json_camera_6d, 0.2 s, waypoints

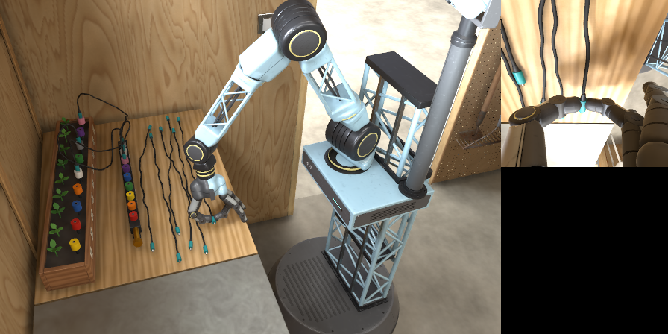R -121 175 1539, 10 86 50, 95 -24 21, 4, tips 0 -17 157, 30 107 170, 0 10 160, -30 94 176. Base. Camera 2073, 2 -75 -66
{"arm": {"position": [-0.121, 0.175, 1.539], "rotation": [-0.304, -0.456, 0.836, 0.947, -0.240, 0.214], "gripper": 0.004, "thumb": [0.000, -0.017, 0.157], "index": [0.030, 0.107, 0.170], "middle": [0.000, 0.010, 0.160], "ring": [-0.030, 0.094, 0.176]}, "base": [0.000, 0.000, 0.000]}

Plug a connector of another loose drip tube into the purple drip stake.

{"arm": {"position": [-0.104, 0.136, 1.504], "rotation": [-0.352, -0.426, 0.833, 0.931, -0.252, 0.264], "gripper": 0.000, "thumb": [0.000, 0.000, 0.147], "index": [0.030, 0.099, 0.175], "middle": [0.000, -0.017, 0.141], "ring": [-0.030, 0.088, 0.179]}, "base": [0.000, 0.000, 0.000]}
